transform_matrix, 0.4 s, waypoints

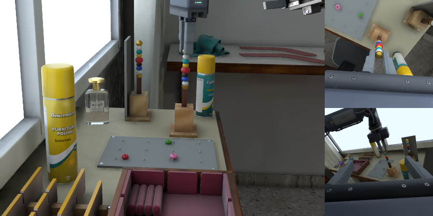R 278 -302 310, 84 54 -7, 50 -82 -28, 110. L 531 -140 206, 0 1 -100, 36 -93 0, 16. Camera 561 888 374, 2 -96 -29, -100 -3 2
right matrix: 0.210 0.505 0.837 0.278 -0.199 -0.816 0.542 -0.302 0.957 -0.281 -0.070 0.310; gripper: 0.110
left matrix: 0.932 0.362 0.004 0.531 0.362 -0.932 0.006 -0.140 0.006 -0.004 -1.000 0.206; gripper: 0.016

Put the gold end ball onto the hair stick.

right matrix: 0.209 0.505 0.837 0.278 -0.198 -0.817 0.542 -0.302 0.958 -0.279 -0.070 0.310
left matrix: 0.883 -0.470 0.003 0.531 -0.470 -0.883 0.006 -0.140 0.000 -0.006 -1.000 0.205; gripper: 0.000
